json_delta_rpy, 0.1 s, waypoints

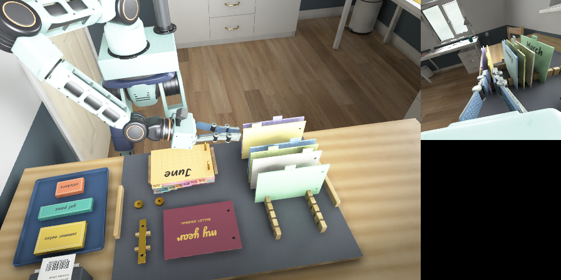R 427 291 137, 3 96 -26, 100 -3 0, 12. Base. Camera 1020 153 745, -69 8 -72, 16 99 -5

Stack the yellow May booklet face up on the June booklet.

{"arm": {"position": {"x": 0.2, "y": 0.1, "z": -0.1}, "rotation": {"roll": 0.1, "pitch": 0.5, "yaw": -0.1}}, "base": {"forward": 0.0, "left": -0.4, "turn_left": 0.0}}
